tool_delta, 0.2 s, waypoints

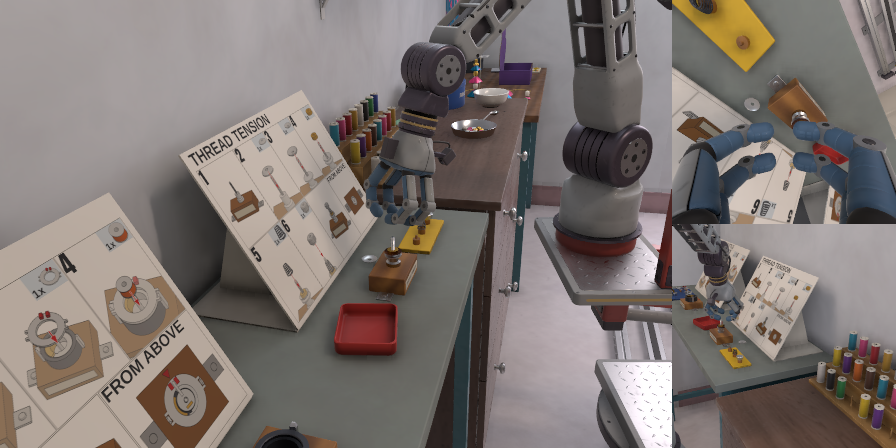R 65 390 852, -30 94 -17, 50 0 -86, 18, tips 18 -17 131, 18 17 131, -18 17 131, -18 -17 131. Base. Camera 484, -3 41 91, 100 7 0

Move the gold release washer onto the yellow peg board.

R475521513499499500499t500499500i500500500m500500499r500500499 B500500500
